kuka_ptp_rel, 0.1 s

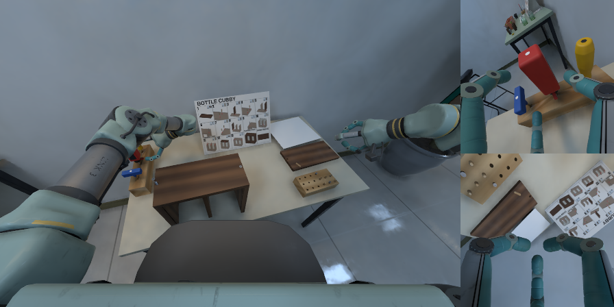R joints 40 75 -31 101 -111 73 139, 533 -423 280, 55 35 -76, 58 50 65, 22, tips 0 -19 133, 16 9 133, -16 9 133. L joints 87 10 -141 47 -147 130 4, 570 397 188, -23 90 -37, 97 24 0, 90, tips 0 53 147, 46 -26 147, -46 -27 147. Torso joints 396. Base. Head 0 49. Camera 105 -2 687, 66 0 -76, 0 -100 0

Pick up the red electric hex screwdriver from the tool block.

R: GRIP(21.2)
L: GRIP(90.0)
